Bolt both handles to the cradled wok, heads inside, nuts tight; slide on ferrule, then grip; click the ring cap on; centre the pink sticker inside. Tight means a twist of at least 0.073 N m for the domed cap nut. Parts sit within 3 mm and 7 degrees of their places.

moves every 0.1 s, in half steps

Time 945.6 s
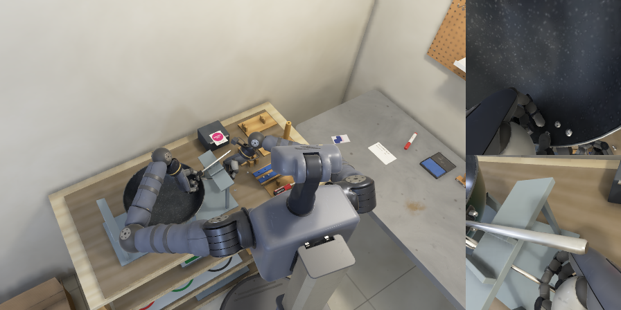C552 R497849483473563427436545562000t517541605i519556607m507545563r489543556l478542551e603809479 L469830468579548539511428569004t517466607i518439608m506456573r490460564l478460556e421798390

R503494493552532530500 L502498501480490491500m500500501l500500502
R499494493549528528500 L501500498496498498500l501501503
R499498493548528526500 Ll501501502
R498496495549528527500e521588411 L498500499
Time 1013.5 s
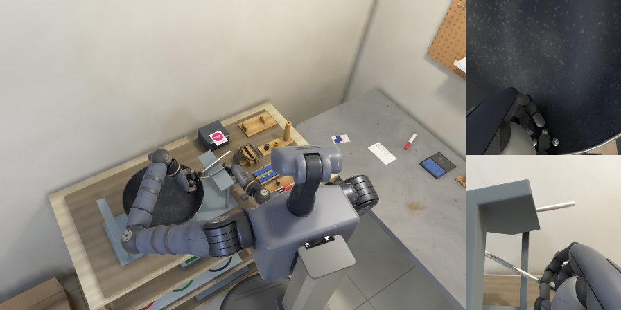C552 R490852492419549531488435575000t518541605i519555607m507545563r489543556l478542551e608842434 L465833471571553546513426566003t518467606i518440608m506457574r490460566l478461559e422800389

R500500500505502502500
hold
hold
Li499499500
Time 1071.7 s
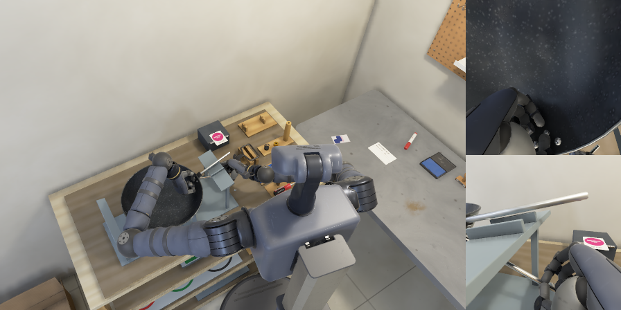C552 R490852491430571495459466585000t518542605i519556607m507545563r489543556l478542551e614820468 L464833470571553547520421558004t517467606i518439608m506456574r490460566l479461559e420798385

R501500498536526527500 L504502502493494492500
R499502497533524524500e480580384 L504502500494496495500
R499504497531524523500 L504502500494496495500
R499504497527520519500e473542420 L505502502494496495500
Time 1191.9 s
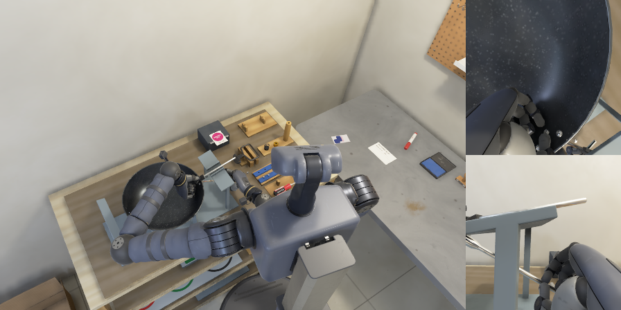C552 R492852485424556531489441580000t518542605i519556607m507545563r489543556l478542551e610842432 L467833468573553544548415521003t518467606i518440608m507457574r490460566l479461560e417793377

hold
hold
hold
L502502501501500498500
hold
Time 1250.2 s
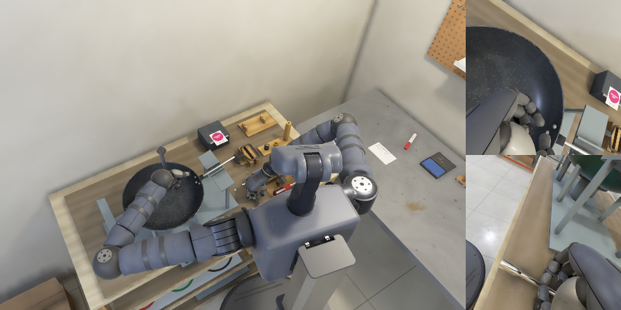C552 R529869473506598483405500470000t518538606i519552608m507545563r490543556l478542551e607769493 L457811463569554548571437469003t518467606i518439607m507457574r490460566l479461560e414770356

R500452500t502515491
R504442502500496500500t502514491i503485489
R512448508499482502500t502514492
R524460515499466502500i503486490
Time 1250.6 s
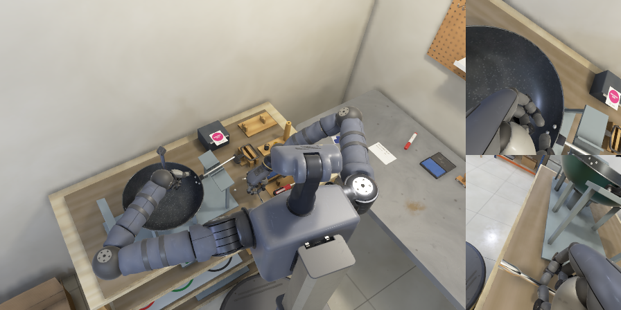C552 R530858473506598484406500465000t518538606i519552608m507545563r490543556l478542551e611762493 L457811463569554548571437469003t518467606i518439607m507457574r490460566l479461560e414770356

R533472524501454503500
R537476525501448503500t502513492
R538480524500446500500
R537478525500446500500
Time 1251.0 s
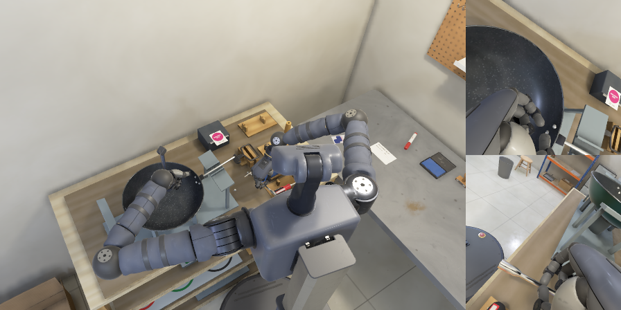C552 R538853479510599487426499433000t518538606i519552608m507545563r490543556l478542551e615765492 L457811463569554548571437469003t518467606i518439607m507457574r490460566l479461560e414770356

R538478524501446503500
R538480524501446503500
R538484524500446500500
R539490524500446500500
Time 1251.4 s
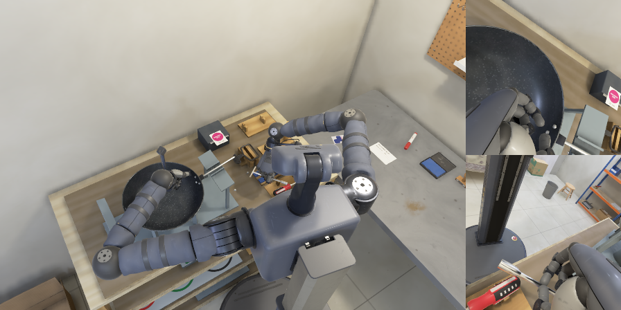C552 R546849484512599492458498409000t518538606i519552608m507545563r490543556l478542551e613764493 L457811463569554548571437469003t518467606i518439607m507457574r490460566l479461560e414770356

R539498526502446501500
R537506525502446501500
R538510524502446501500
R540510523502446501500
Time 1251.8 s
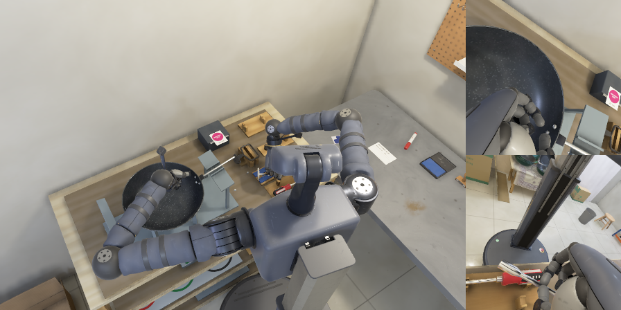C552 R554849490513599498498499400000t518538606i519552608m507545563r490543556l478542551e609765493 L457811463569554548571437469003t518467606i518439607m507457574r490460566l479461560e414770356

R539510524502446501500
R539510524502446501500
R538510524502448501500
R534512522500452500500
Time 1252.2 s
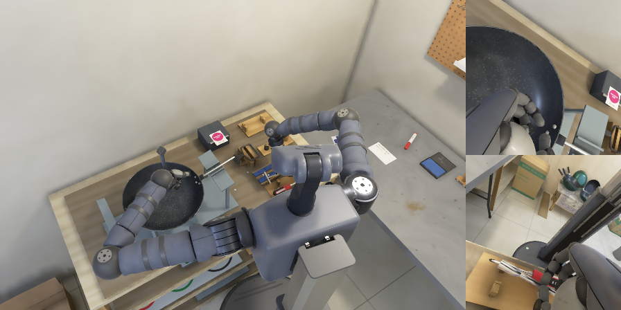C552 R563852496511599504537500407000t518538606i519552608m507545563r490543556l478542551e607764493 L457811463569554548571437469003t518467606i518439607m507457574r490460566l479461560e414770356

R522522514500468500500
R511532505500484500500
R504532502500494500500
R502524501
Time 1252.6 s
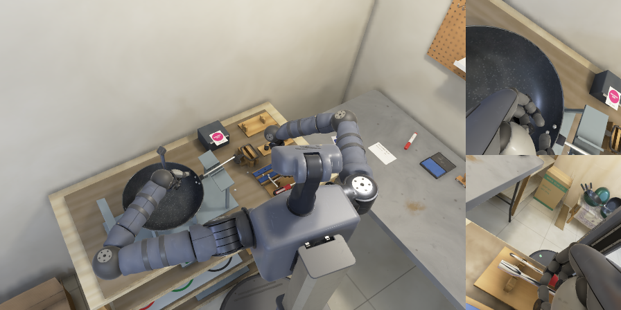C552 R566858498510599506552500415000t518538606i519552608m507545563r490543556l478542551e606767493 L457811463569554548571437469003t518467606i518439607m507457574r490460566l479461560e414770356

R500512500
hold
R500500500
hold
hold
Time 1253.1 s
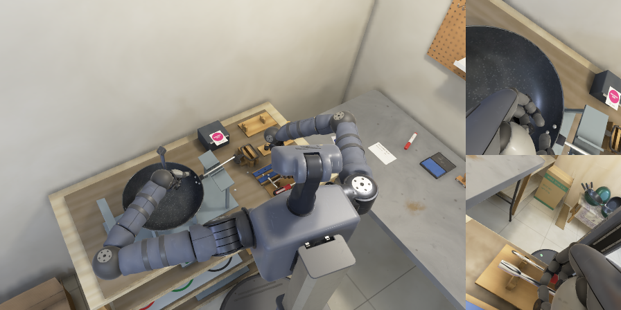C552 R566859498510599506552500415000t518538606i519552608m507545563r490543556l478542551e605768493 L457811463569554548571437469003t518467606i518439607m507457574r490460566l479461560e414770356

hold
R500502500
R500506500
R501510498
R500512500t502513493
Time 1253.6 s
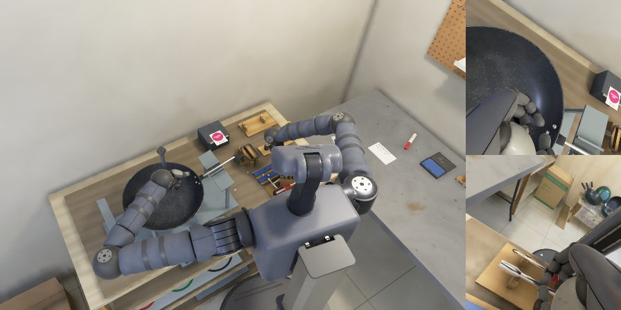C552 R566861498510599506552500415000t518538606i519552608m507545563r490543556l478542551e605769493 L457811463569554548571437469003t518467606i518439607m507457574r490460566l479461560e414770356

R500512500
R500512500
R501510498
R501508498
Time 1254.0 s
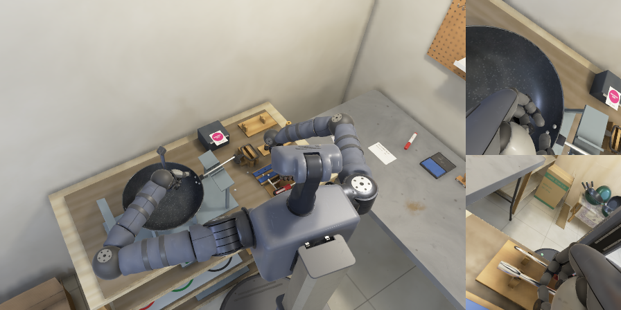C552 R566864498510599506552500415000t518538606i519552608m507545563r490543556l478542551e604771493 L457811463569554548571437469003t518467606i518439607m507457574r490460566l479461560e414770356

R500506500
hold
hold
Rt502510495i502489493
Rt501503499i501496498
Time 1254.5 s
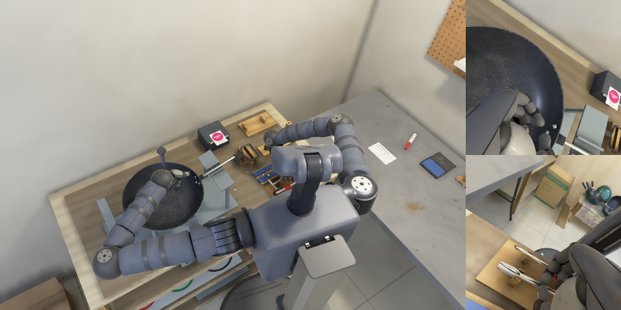C552 R566864498510599506552500415000t518538606i519552608m507545563r490543556l478542551e604771493 L457811463569554548571437469003t518467606i518439607m507457574r490460566l479461560e414770356

Rt500499500i500501500
Rt500498500i500502500
Rt499497500i499503500
Rt500496500i499504500
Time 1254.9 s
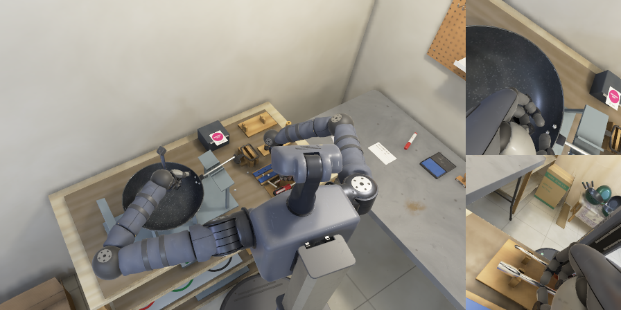C552 R566864498510599506552500415000t518535607i519555608m507545563r490543556l478542551e604771493 L457811463569554548571437469003t518467606i518439607m507457574r490460566l479461560e414770356

R501500498t500494501i499508500m500499505r500498503l501498502
Rt500496500i499506500m500498507l501497503
Rt500501500m500498507r500498507l500498505
Rm499500506r500500504l500499504
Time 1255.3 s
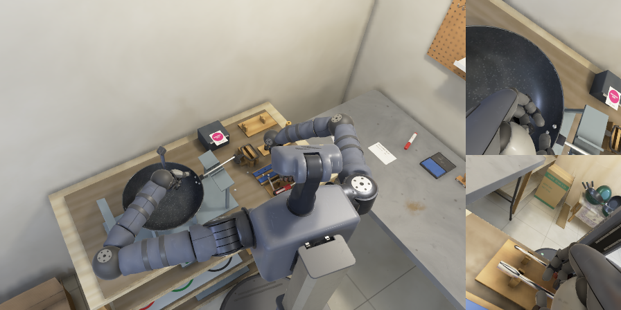C552 R566864498510599506552500415005t518532607i518562608m507542570r490541561l478539555e604771493 L457811463569554548571437469003t518467606i518439607m507457574r490460566l479461560e414770356

R500498500i500499500r500500503
R500496500m500500502r500500502l501500502
R500492500m500501502r500500502l501500502
R500486500r500500502
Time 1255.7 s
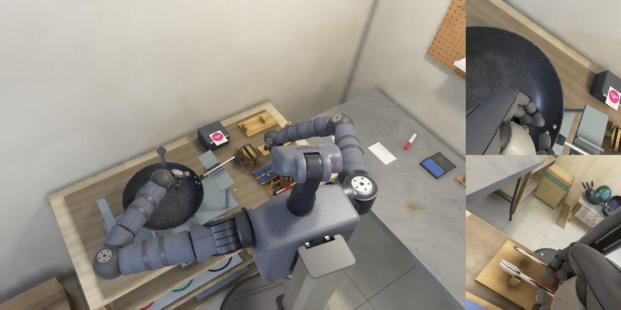C552 R566863498510599506552500415004t518533607i518561608m506543574r490541564l479539558e604771493 L457811463569554548571437469003t518467606i518439607m507457574r490460566l479461560e414770356

R498480499r500500502l500500502
R498468499e506470501
R496456498r500499501
R483452499
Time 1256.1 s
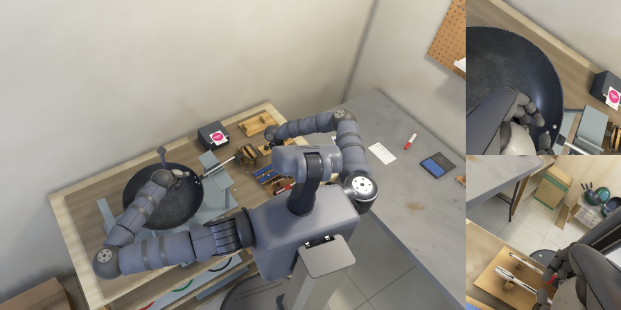C552 R565855498510599506552500415004t518533607i518561608m506544574r490540566l478539560e605766493 L457811463569554548571437469003t518467606i518439607m507457574r490460566l479461560e414770356

R464456497500500500500
R434470495
R413480494
R404486490
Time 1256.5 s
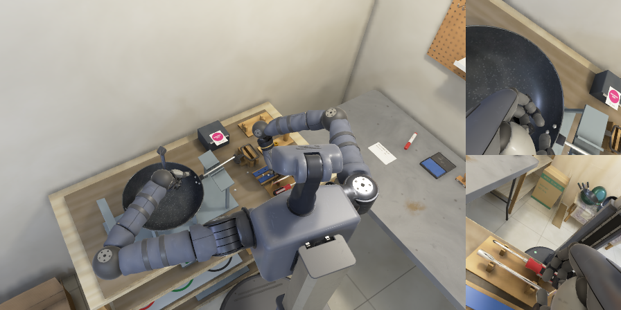C552 R550849496510599506552500415004t518533607i518561608m506544574r490540566l478539560e596764493 L457811463569554548571437469003t518467606i518439607m507457574r490460566l479461560e414770356

R408486489
R425488490
R448492494
R475496497
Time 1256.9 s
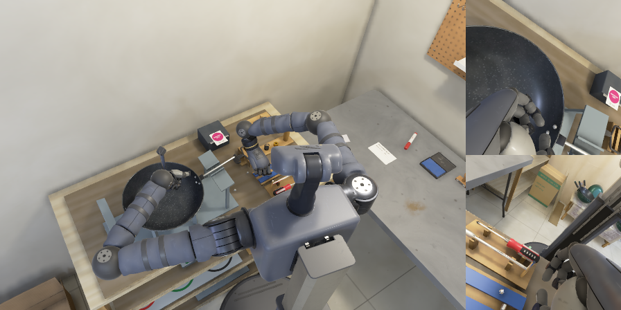C552 R536847495510599506552500415004t518533607i518561608m506544574r490540566l478539560e582766491 L457811463569554548571437469003t518467606i518439607m507457574r490460566l479461560e414770356

hold
hold
hold
hold
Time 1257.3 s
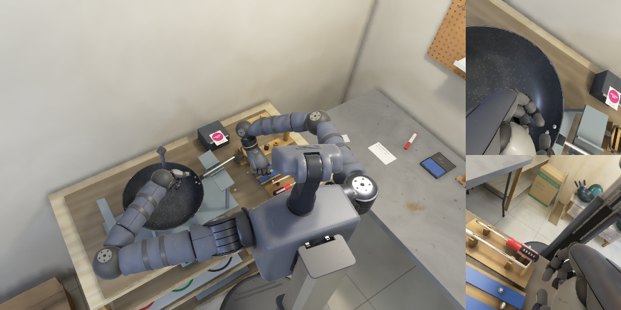C552 R536847495510599506552500415004t518533607i518561608m506544574r490540566l478539560e581766491 L457811463569554548571437469003t518467606i518439607m507457574r490460566l479461560e414770356

R499500502500502500500t500499500i500501500
R500504504499512497500t500497500i500502500
R502508505498526495500
R503512508499544493500
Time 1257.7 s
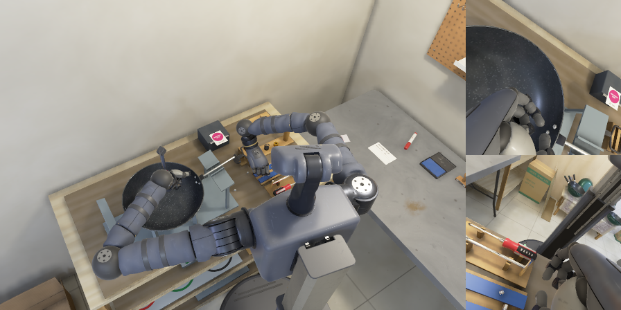C552 R536848495513599503540498408007t518531607i518563608m506544574r490540566l478539560e581767491 L457811463569554548571437469003t518467606i518439607m507457574r490460566l479461560e414770356

R503516512498556490500
R503516512496560489500
R503516512498560490500
R502516514499562488500
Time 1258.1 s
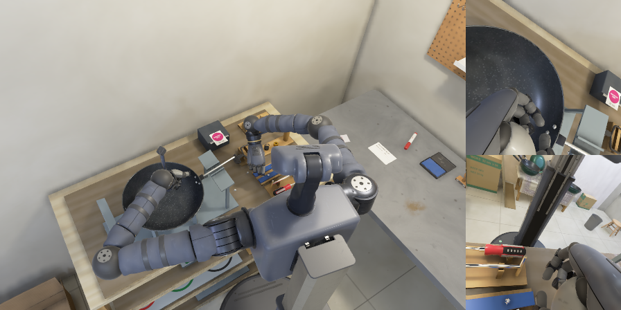C552 R537851498521598494495495400008t518530607i518563608m506544574r490540566l478539560e584773491 L457811463569554548571437469003t518467606i518439607m507457574r490460566l479461560e414770356

R503518512497562488500
R505518513498560490500
R505516513498560490500
R505516513498560490500e535506505
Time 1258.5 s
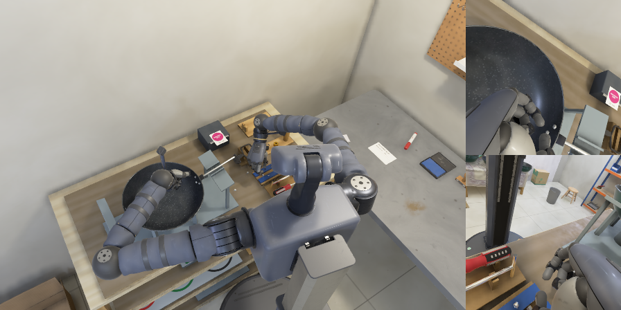C552 R537855500523595481450495413008t518530607i518563608m506544574r490540566l478539560e591776492 L457811463569554548571437469003t518467606i518439607m507457574r490460566l479461560e414770356

R505516513498560490500e540502503
R505516513498560490500e545502503
R506518511498558490500
R505522509497546492500
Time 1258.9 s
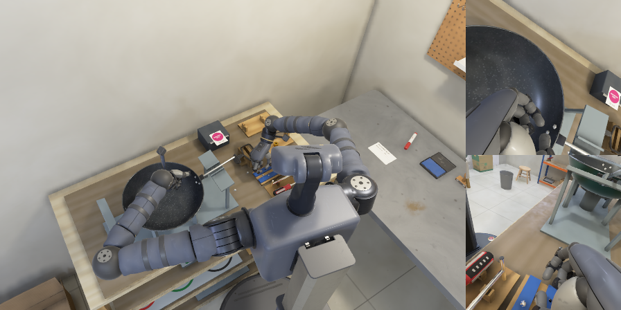C552 R539859503520593470418499443008t518530607i518563608m506544574r490540566l478539560e600777492 L457811463569554548571437469003t518467606i518439607m507457574r490460566l479461560e414770356

R504526506498530495500
R501530503
R499530502
R498526499502500501500
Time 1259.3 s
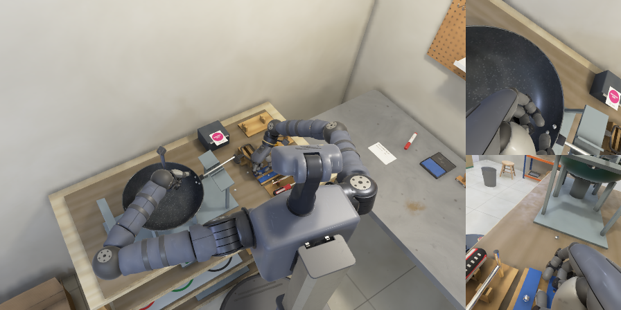C552 R539865503519592467413500450008t518530607i518563608m506544574r490540566l478539560e601781491 L457811463569554548571437469003t518467606i518439607m507457574r490460566l479461560e414770356

R500518500
hold
R500502500
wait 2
R500502500
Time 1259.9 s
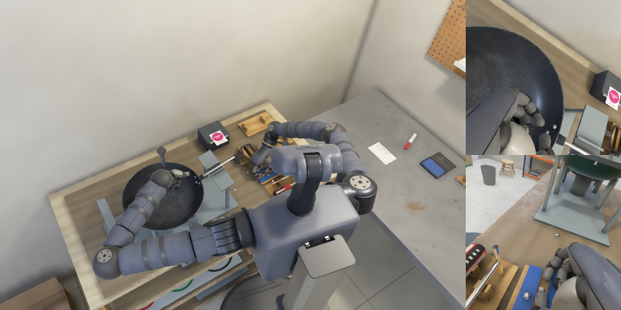C552 R539867503519593468413500450008t518530607i518563608m506544574r490540566l478539560e600782491 L457811463569554548571437469003t518467606i518439607m507457574r490460566l479461560e414770356

R500506500
R498508499500498500500
R498510499498496499500
R497510501
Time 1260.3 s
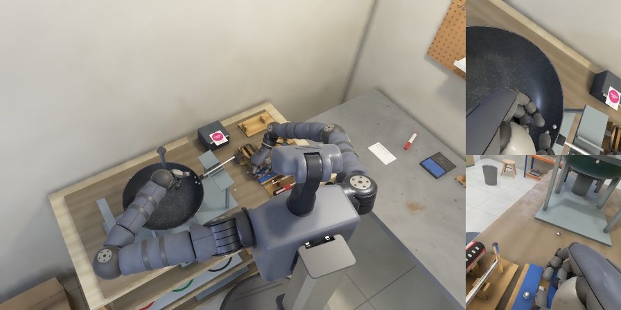C552 R538869503519593468414500449008t518530607i518563608m506544574r490540566l478539560e598784491 L457811463569554548571437469003t518467606i518439607m507457574r490460566l479461560e414770356

R498508499
R500506500
hold
hold
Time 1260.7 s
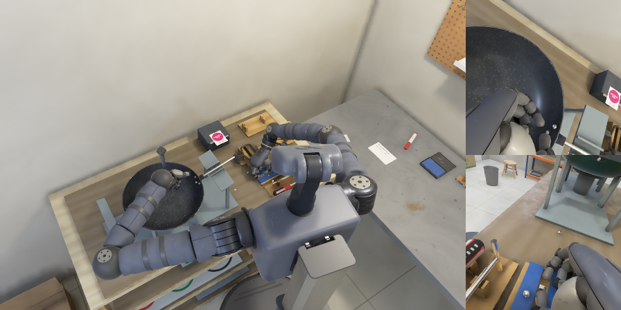C552 R538870503519592467414500449008t518530607i518563608m506544574r490540566l478539560e597785490 L457811463569554548571437469003t518467606i518439607m507457574r490460566l479461560e414770356

Ri500501499
hold
Ri499501499
R500502500504500502500
R502502501517500510500i499500500
R504500502529500518500
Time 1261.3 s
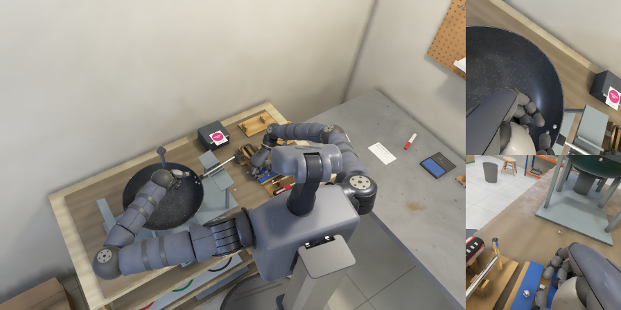C552 R538870503517595473414500449008t518530607i518564607m506544574r490540566l478539560e601783491 L457811463569554548571437469003t518467606i518439607m507457574r490460566l479461560e414770356

R504500500522500514500i499500501
R502502501508500506500t499500500
R498504499i500499500
hold
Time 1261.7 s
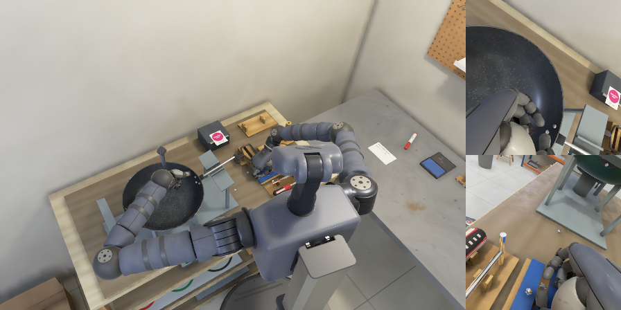C552 R538870504510598482414500449008t517530606i518564608m506544574r490540566l478539560e607781491 L457811463569554548571437469003t518467606i518439607m507457574r490460566l479461560e414770356

hold
Rt500500499
Rt500504500i500496501
R500502500t500505500
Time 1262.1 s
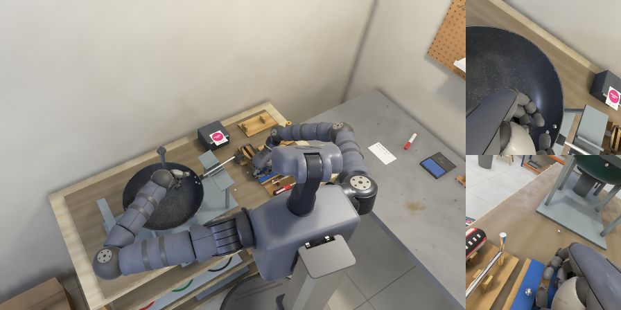C552 R538870504510598482414500449007t517531606i518563608m506544574r490540566l478539560e607781491 L457811463569554548571437469003t518467606i518439607m507457574r490460566l479461560e414770356

Ri500495500
Ri501494499
Rt500502500i501494500
Ri501495500
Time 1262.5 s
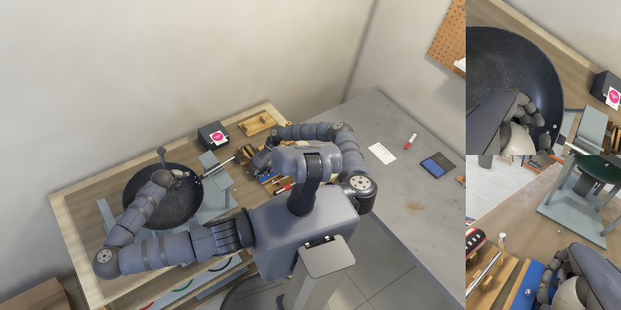C552 R538870504510598482414500449000t518535606i519557608m506544574r490540566l478539560e607781491 L457811463569554548571437469003t518467606i518439607m507457574r490460566l479461560e414770356

Rt500502500
R500502500500500500500t500499499i500498499
Rt500500499i500498498m500500497r500501498l501501498
R502502501r500500497
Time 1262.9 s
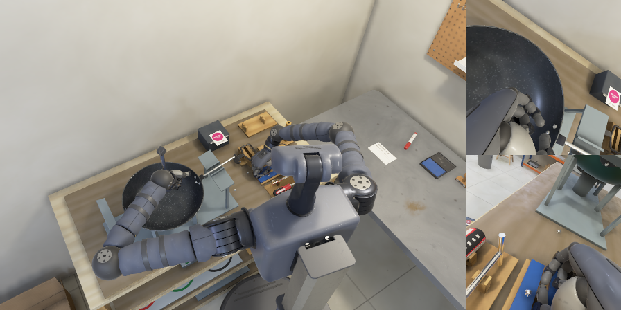C552 R538870504510598482414500449000t518535606i519555607m506544573r490541565l479539559e607781491 L457811463569554548571437469003t518467606i518439607m507457574r490460566l479461560e414770356

Rt500503499i500497499m500500497r500500497l501500497
Rm500500497r500500497l500500497
Rm500500497
Rm500500497r500501498l500501498
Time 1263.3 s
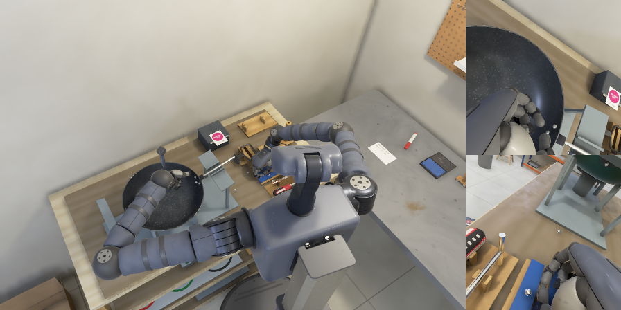C552 R538870504510598482414500449000t517535606i519554608m506544569r490541561l479540555e607781491 L457811463569554548571437469003t518467606i518439607m507457574r490460566l479461560e414770356

hold
hold
R500498500
R500496500
R500494500
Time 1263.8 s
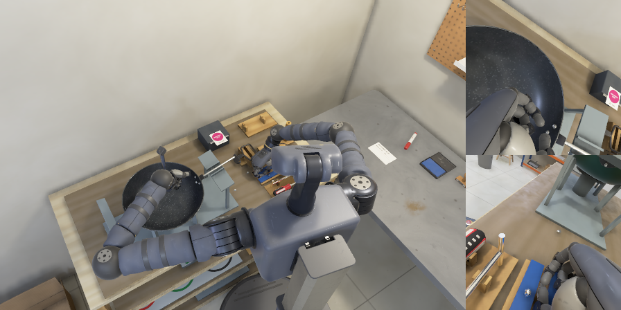C552 R538870504510598482414500449000t518535606i519554608m506544568r490541561l479540555e607781491 L457811463569554548571437469003t518467606i518439607m507457574r490460566l479461560e414770356

R500492500
R501492498
R501492498
hold
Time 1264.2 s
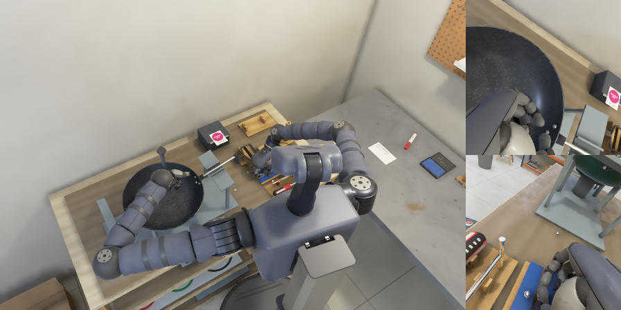C552 R538868504510598482414500449000t518535606i519554608m506544568r490541561l479540555e608780491 L457811463569554548571437469003t518467606i518439607m507457574r490460566l479461560e414770356

hold
hold
R500488500
R500476500
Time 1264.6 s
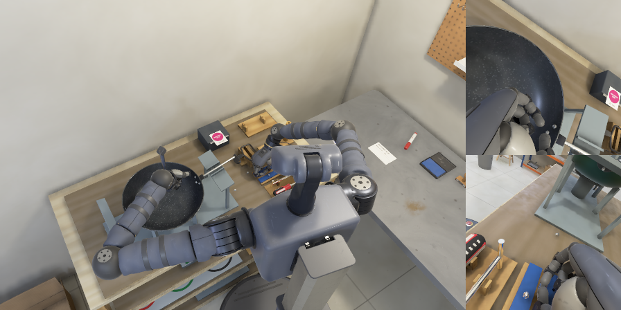C552 R538866504510598482414500449000t518535606i519554608m506544568r490541561l479540555e608779491 L457811463569554548571437469003t518467606i518439607m507457574r490460566l479461560e414770356

R500462500
R498456495503500503500
R490462482511498509500
R483476466520496518500
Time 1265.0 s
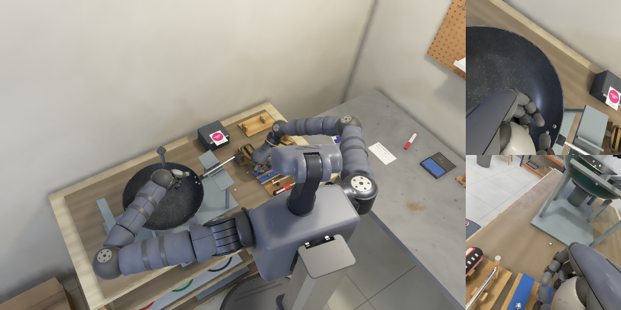C552 R536859501506599488415499448000t518535606i519554608m506544568r490541560l479540555e612773492 L457811463569554548571437469003t518467606i518439607m507457574r490460566l479461560e414770356

R477486454527496523500
R473490448530496527500
R472494446531494529500
R473496448531494529500
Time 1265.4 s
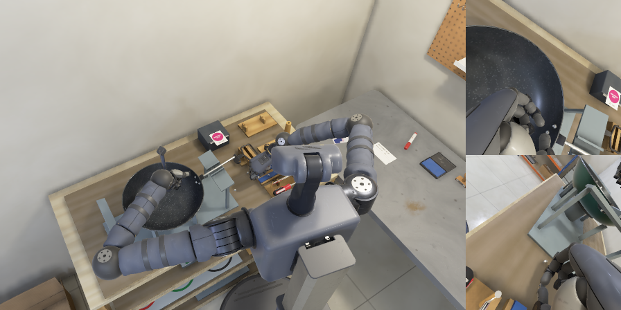C552 R530857491486598511418494444000t518536606i519554608m506544568r490541560l479540555e621769491 L457811463569554548571437469003t518467606i518439607m507457574r490460566l479461560e414770356

R480502456532494527500
R489508462533494528500
R495512467533494530500
R498516471531494529500e480482506
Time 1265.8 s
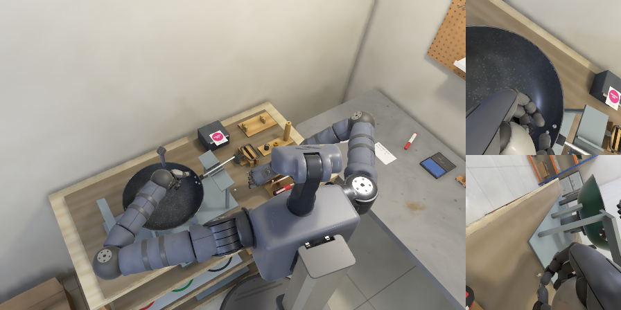C552 R527858484464588532422491438000t518536606i519554608m506544568r490541560l479540555e622766491 L457811463569554548571437469003t518467606i518439607m507457574r490460566l479461560e414770356

R501516474531494529500e480498504
R500518476533496530500e508532497
R501520474533496530500e533566486
R502522477532496527500e548584476
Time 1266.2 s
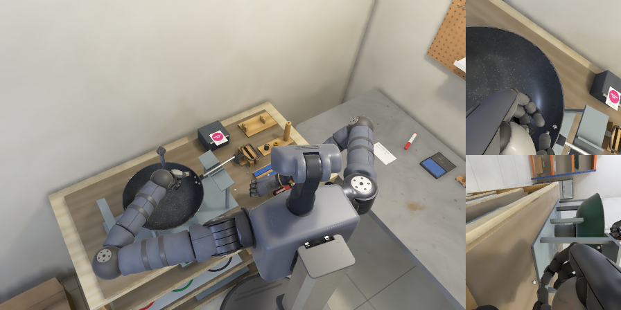C552 R526862479446568549426490433000t518536606i519554608m506544568r490541560l479540555e622772490 L457811463569554548571437469003t518467606i518439607m507457574r490460566l479461560e414770356

R501520478532494527500e550588468
R500522480529494524500e542582464
R499522487519496517500e527562470
R501524494e513538482
